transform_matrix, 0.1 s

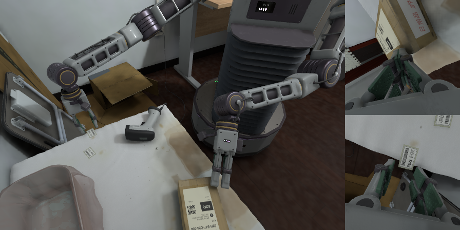R 597 -666 16, 9 11 -99, 77 -64 0, 43. L 733 -115 85, 82 6 -57, -57 -1 -82, 0. Camera 991 -193 606, -67 -17 -72, -26 97 1
right matrix: 0.633 0.769 0.091 0.597 0.761 -0.640 0.107 -0.666 0.140 0.001 -0.990 0.016; gripper: 0.043
left matrix: 0.055 -0.572 0.818 0.733 -0.998 -0.013 0.058 -0.115 -0.022 -0.820 -0.572 0.085; gripper: 0.000

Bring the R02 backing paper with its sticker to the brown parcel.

right matrix: 0.633 0.768 0.091 0.597 0.761 -0.640 0.106 -0.666 0.140 0.002 -0.990 0.010
left matrix: 0.057 -0.575 0.816 0.734 -0.998 -0.010 0.062 -0.114 -0.028 -0.818 -0.575 0.082
